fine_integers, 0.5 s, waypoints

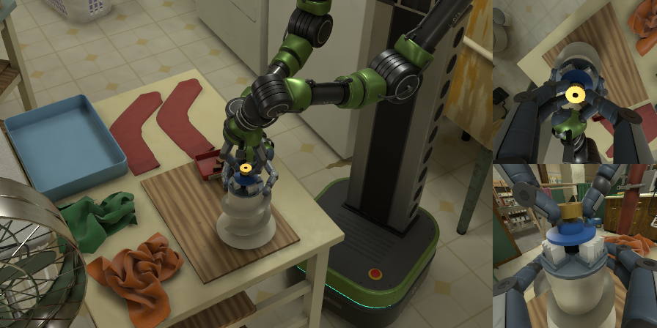R 623 -67 158, 90 40 -17, 41 -91 0, 81, tips 0 -50 145, 12 48 145, -12 49 146. L 626 -65 228, -5 4 -100, 47 -88 -6, 18, tips 0 21 144, 12 -15 145, -12 -14 145. Base. Camera 1493 619 1309, -56 -44 -70, -62 79 0
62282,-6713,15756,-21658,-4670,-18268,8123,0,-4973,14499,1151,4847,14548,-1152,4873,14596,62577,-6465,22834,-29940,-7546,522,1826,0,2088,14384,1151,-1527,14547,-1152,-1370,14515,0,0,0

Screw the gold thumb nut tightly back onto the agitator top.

62262,-6705,15483,-21697,-4686,-18236,6648,0,-2501,14306,1152,2794,14402,-1152,2879,14447,62607,-6445,22880,-29467,10165,819,293,0,1171,14070,1151,-745,14287,-1152,-612,14335,2,-2,-2
